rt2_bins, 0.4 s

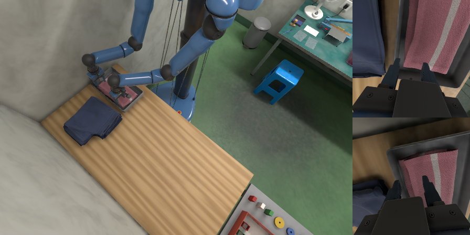R 525 -304 89, 5 2 -100, -100 -2 -5, 50. L 520 -109 90, 4 -7 -100, -100 -2 -4, 49. Base. Camera 741 486 1178, -32 -18 -93, -65 76 8

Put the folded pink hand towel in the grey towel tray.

0 120 129 156 128 108 128 71 121 142 155 129 109 128 70 128 128 128
